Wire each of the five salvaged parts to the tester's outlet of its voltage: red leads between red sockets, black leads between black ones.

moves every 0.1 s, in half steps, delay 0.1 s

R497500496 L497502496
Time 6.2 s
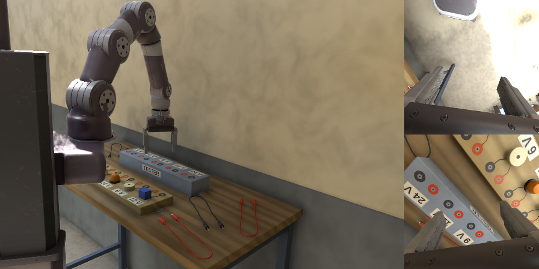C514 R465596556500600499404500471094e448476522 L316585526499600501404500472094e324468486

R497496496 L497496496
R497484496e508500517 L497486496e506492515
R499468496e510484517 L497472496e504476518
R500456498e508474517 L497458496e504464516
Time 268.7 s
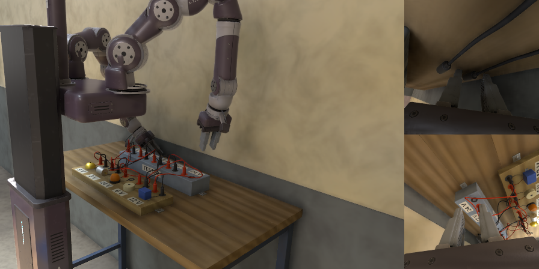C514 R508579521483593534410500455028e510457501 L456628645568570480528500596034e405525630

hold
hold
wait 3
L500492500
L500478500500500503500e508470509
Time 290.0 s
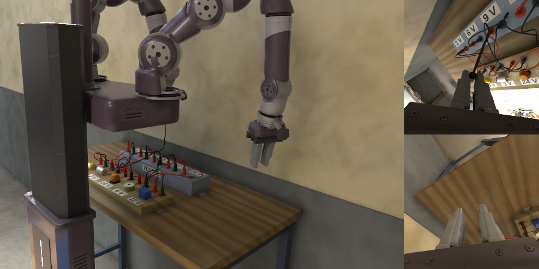C514 R545580484491598517410500456028e536455474 L454565571468580551490551415011e447454542

hold
hold
L511506480510492490500
L525510460520482480500
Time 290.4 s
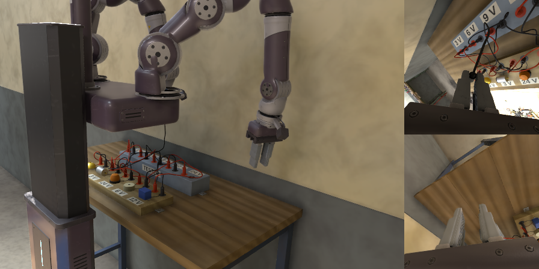C514 R545580485491598517410500456028e536455474 L454565571468580552491551415011e448455540

L530512453521478476500
L530514456518478476500
L528514460517478474500
L528512463515478473500
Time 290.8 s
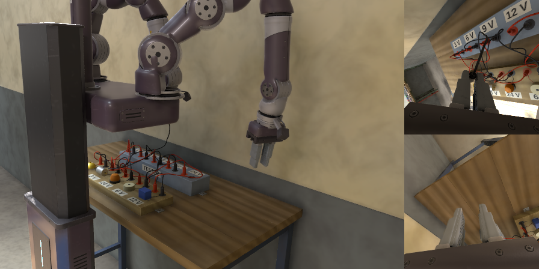C514 R545580484491598517410500456028e536455474 L460567562472576559511563423011e450460533

L530512465515476473500
L530512467513474473500
L530512470511476472500
L530512470510476473500
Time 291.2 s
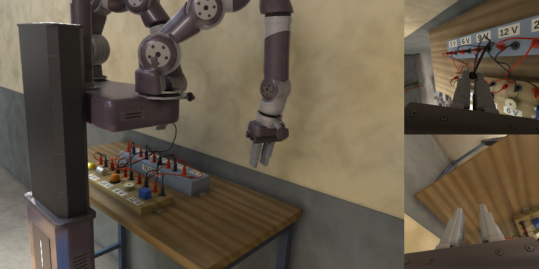C514 R545580485491598517410500456028e536455474 L467570554476574563536567435011e453465527

L530510473510474473500
L530510476508472475500
L531510477508472475500
L532508479510472476500
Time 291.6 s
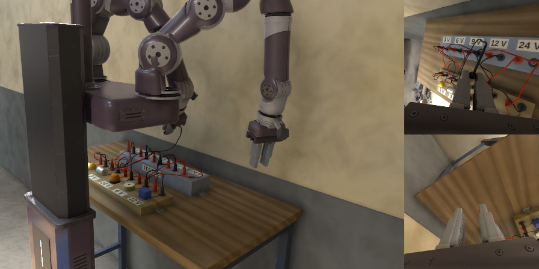C514 R545580484491598517410500456028e536455474 L475573548478574564564561452011e457471522

L532508479508472477500
L530508479508470477500
L531508480507470476500
L531508480507472476500
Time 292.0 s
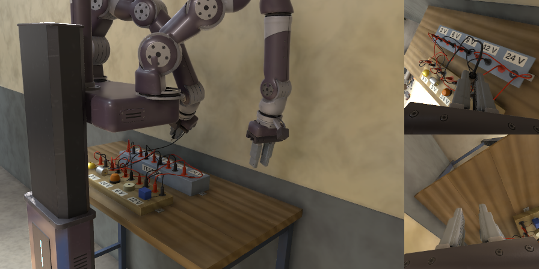C514 R545580484491598517410500456028e536455474 L481575543476573564580552470011e460475521

L530508482508470477500
L530508484508470477500
L528512486510470479500
L527514487510470479500
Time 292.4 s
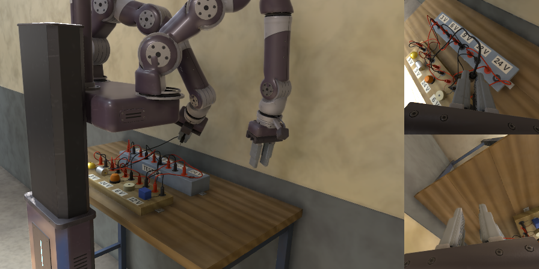C514 R545580484491598517410500456028e536455474 L489577539474573563593537495011e465482519

L525516489510470479500
L523518491508470480500
L520520494510470482500
L520520494511468480500
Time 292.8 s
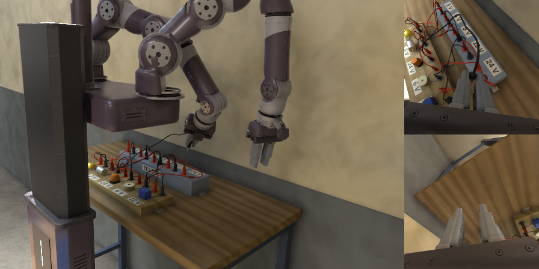C514 R545580484491598517410500456028e536455474 L495581536470572562595523520011e469490518

L520526494511468480500
L520532497511470483500
L517534500510474487500
L514534500508480489500
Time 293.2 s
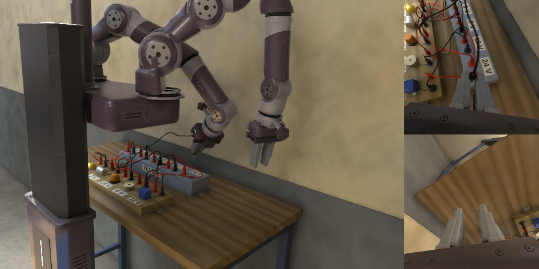C514 R545580484491598517410500456028e536455474 L500587535464571561590508544011e473501518

L510528499504488490500
L507520499501494493500
hold
L497502500
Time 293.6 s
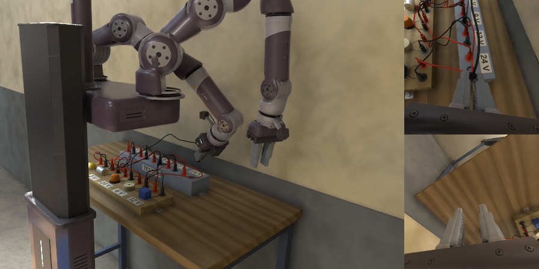C514 R545580485491598517410500456028e536455474 L503593535463571560586502551011e475507518

hold
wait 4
R496498501 L497496500
hold
hold
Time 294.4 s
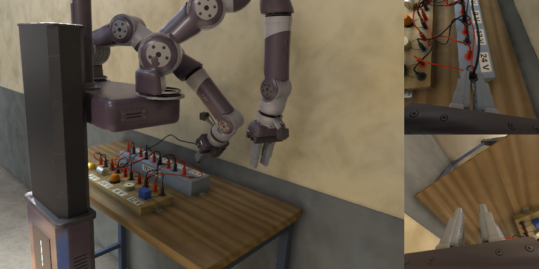C514 R545580485491598517410500456028e536455474 L503593535463571560586501551011e475507518

hold
L479496510501500499500
L460496520503502497500
L451498524
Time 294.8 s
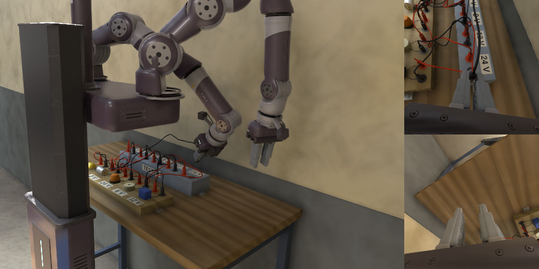C514 R545580485491598517410500456028e536455474 L500593537464571560586501551011e474506518

L452504526
L460516523
L470526518
L482536513
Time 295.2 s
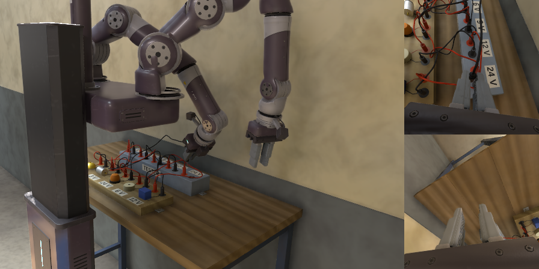C514 R544580485491598517410500456028e536455474 L491596542465571561586500550011e471501521

L490540507
L497538503
L500534503
L504524504
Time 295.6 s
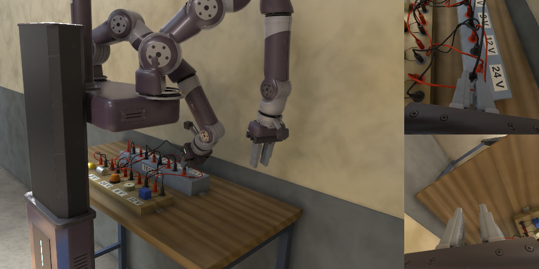C514 R545580485491598517410500456028e536455474 L491605543464571561586500551011e471509521

L509516506
L517506506
L518502507
L518500507
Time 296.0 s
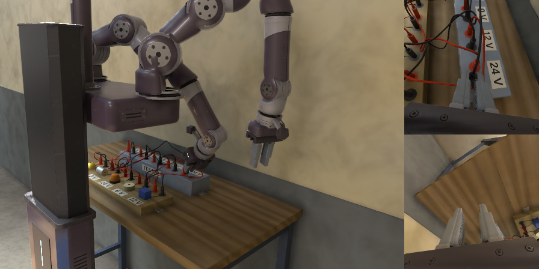C514 R545580485491598517410500456028e536455474 L494607545464571561586500550011e473513522

L514500506
L508498503
L503500500
L500504500
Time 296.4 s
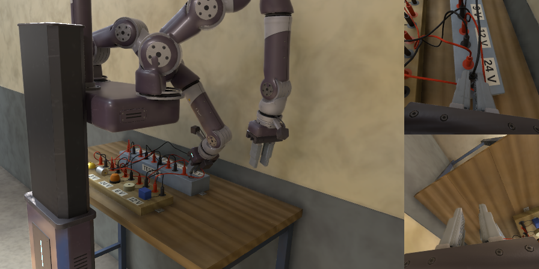C514 R545580485491598517410500456028e536455474 L497607545464571561586500550011e474514523

L497506500
L497504500
hold
hold
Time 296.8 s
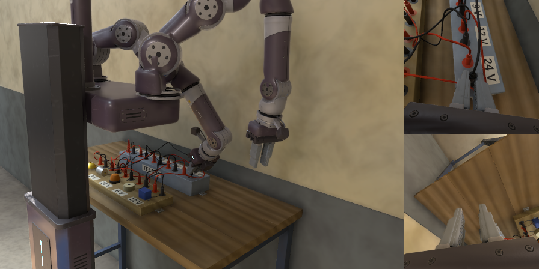C514 R545580485491598517410500456028e536455474 L497608545465571561586500550011e474515523

hold
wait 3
Le511494497
L496502501
L496510501e511504497
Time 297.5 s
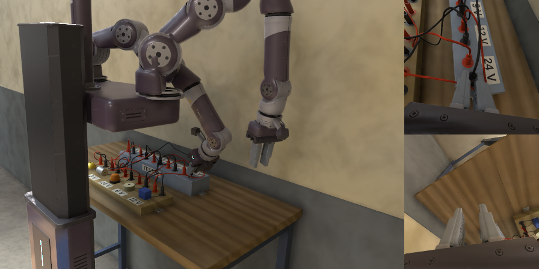C514 R545580485491598517410500456028e536455474 L497609545465571561586500550011e475514522

L496518501e508514497
L496522501e507520499
L496520501e504518499
L496518501e504512499
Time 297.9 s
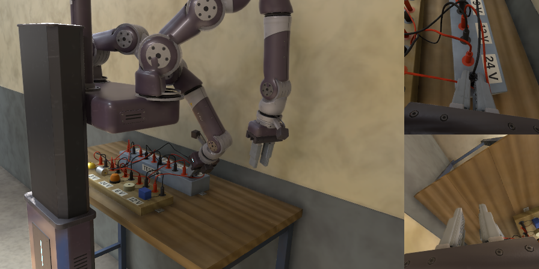C514 R545580485491598517410500456028e536455474 L497611545464570562586500550011e477517522

hold
hold
L496512501
L496508501
L496506501
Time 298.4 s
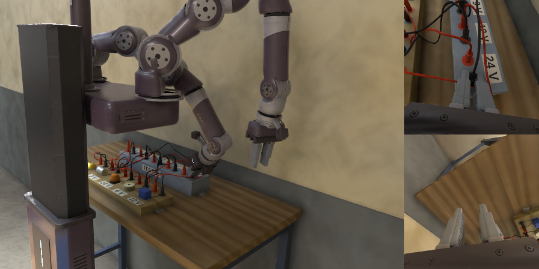C514 R544580485491598517410500456028e536455474 L497611545464570562586499550011e477517521

hold
hold
L496502501499500499510
L496498499
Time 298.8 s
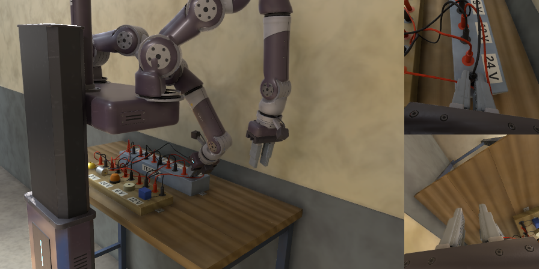C514 R545580485491598517410500456028e535455474 L497611545464570562586500550011e477516522

L501488493
L507472484499500499506
L513454476
L513444473
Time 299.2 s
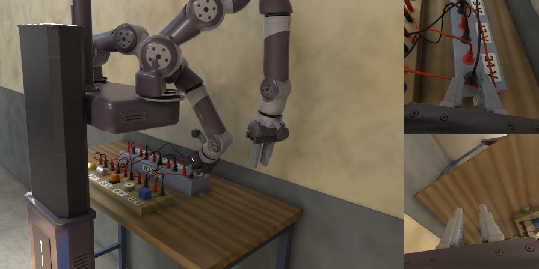C514 R545580485491598517410500456028e535455474 L498609544465571561586499550027e477514521

L503450486500498500500
L490460504499496499500
L475458520497494497500
L463448531496490496500
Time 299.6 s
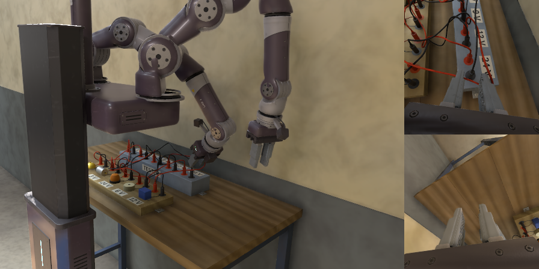C514 R545580485491598517410500456028e535455474 L499599541465571560586499551027e477505520

L451444541496488496500
L439446550496488496500
L429454560496490496500
L424464565496488496500
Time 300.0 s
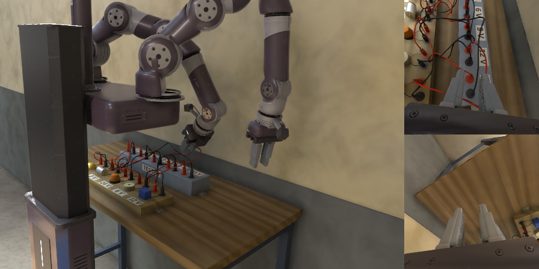C514 R545580485491598517410500456028e536455474 L487587551463575554581498558027e471483529

L422476567496488496500
L421488565496488496500
L421494565496488496500
L421498565496490496500
